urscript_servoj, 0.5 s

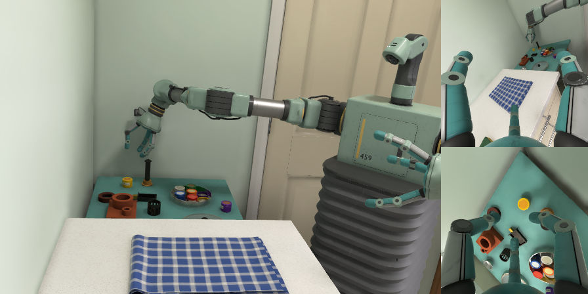R joints 95 39 95 63 -46 -93 135, 369 -795 953, 35 -20 -91, -77 48 -41, 56, tips 0 -36 146, 31 18 146, -31 18 146. L joints 55 47 -29 105 -70 72 -154, 476 116 1184, 5 -100 -8, -100 -4 -3, 142, tips 0 82 147, 71 -41 147, -71 -41 147. Torso joints 348. Base. Camera 1366 373 1455, -75 -59 -29, -63 77 9
servoj([1.6583, 0.6760, 1.6552, 1.0977, -0.8023, -1.6180, 2.3506]) # right
rq_move(154) # right
set_thumb([0.000, -0.036, 0.146]) # right
set_index([0.031, 0.018, 0.146]) # right
set_middle([-0.031, 0.018, 0.146]) # right
servoj([0.9624, 0.8242, -0.5013, 1.8407, -1.2174, 1.2496, -2.6906]) # left
rq_move(0) # left
set_thumb([0.000, 0.082, 0.147]) # left
set_index([0.071, -0.041, 0.147]) # left
set_middle([-0.071, -0.041, 0.147]) # left
set_torso([0.348])
set_base([0.000, 0.000, 0.0000])

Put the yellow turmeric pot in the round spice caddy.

servoj([1.4274, 0.7947, 1.7614, 0.7274, -0.8328, -1.4483, 2.5558]) # right
rq_move(155) # right
set_index([0.032, 0.019, 0.146]) # right
set_middle([-0.031, 0.019, 0.146]) # right
servoj([0.9617, 0.8248, -0.5005, 1.8402, -1.2164, 1.2505, -2.6923]) # left
